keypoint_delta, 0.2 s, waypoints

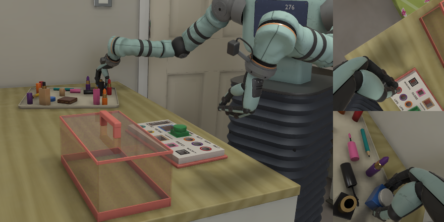R -259 364 1666, 0 100 0, -68 0 74, 39, tips 13 12 105, 20 63 106, 5 65 105. L 136 229 861, -60 48 64, -33 -88 35, 0, tips 10 -34 103, 18 -39 105, 3 -41 105. Base. Camera 1195, 1 27 96, 100 -4 0

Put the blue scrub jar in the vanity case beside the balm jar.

R500500500489500512511500488t501509499i500499499m500496499 L500500500t500498499i500499499m500500499 B500500500
